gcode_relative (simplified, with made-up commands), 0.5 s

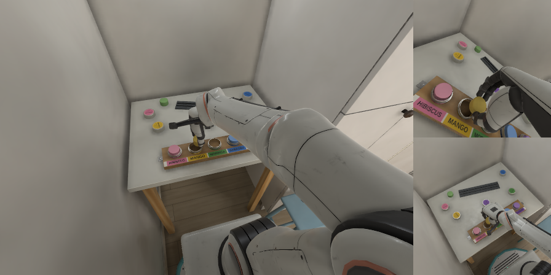R 495 45 79, 0 -1 -100, 100 -1 0, 39, tips 21 36 176, 34 96 178, 9 96 178, -14 61 79, -31 60 72. Camera 16 137 622, 65 -17 -74, -25 -97 0

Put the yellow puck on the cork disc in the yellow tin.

G91 G1 X-8.1 Y15.6 Z0.3 A0.0 B0.0 C0.0 S24.2
